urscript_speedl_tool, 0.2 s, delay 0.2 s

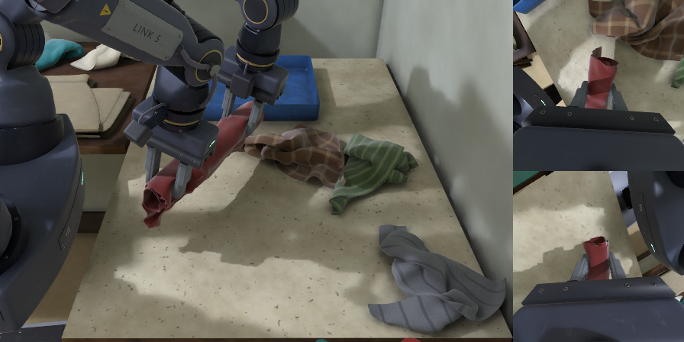R -134 475 623, -23 97 9, -89 -25 37, 36. L -30 475 800, -22 97 10, 89 25 -38, 37. Base. Camera 611, 0 59 81, 100 0 0

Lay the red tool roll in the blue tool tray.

speedl(in_tool([-0.086, 0.085, 0.009, -0.01, -0.10, 0.39]), a=5) # right
rq_move(183) # right
speedl(in_tool([0.073, -0.014, -0.005, 0.02, 0.11, 0.37]), a=5) # left
rq_move(179) # left
set_base([0.000, 0.000, 0.00])
